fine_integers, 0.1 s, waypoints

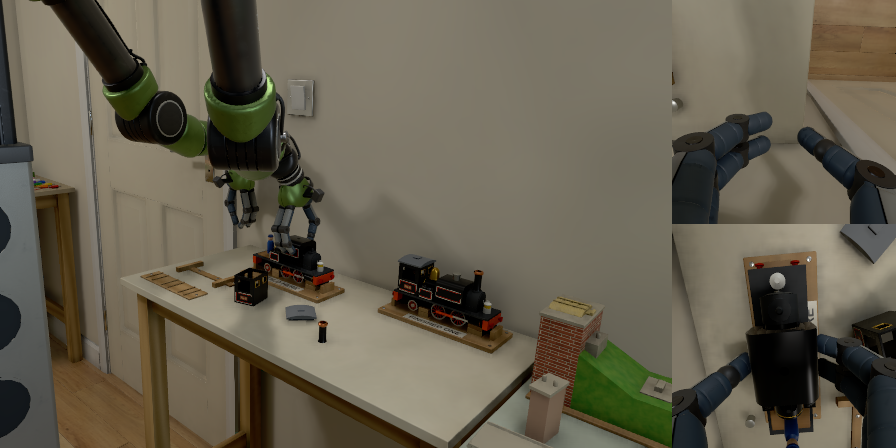R 574 127 97, -2 -13 -99, -100 0 2, 49, tips 0 -33 145, 12 33 146, -12 33 146. L 643 411 85, -1 0 -100, 6 100 0, 22, tips 0 21 146, 12 -19 146, -12 -19 146. Base. Camera -269 -682 452, 74 62 -25, 65 -76 4
57407,12713,9724,21478,-21411,1178,4905,0,-3322,14507,1152,3300,14649,-1151,3287,14636,64250,41096,8499,-1009,-31345,-22,2195,0,2050,14559,1152,-1852,14627,-1151,-1857,14636,0,0,0

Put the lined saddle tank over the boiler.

57446,12688,9570,21477,-21412,1185,3467,0,-2256,14304,1151,2349,14466,-1152,2388,14490,64188,41119,8483,-1008,-31343,-28,2205,0,2028,14489,1152,-1889,14638,-1152,-1931,14641,6,15,1
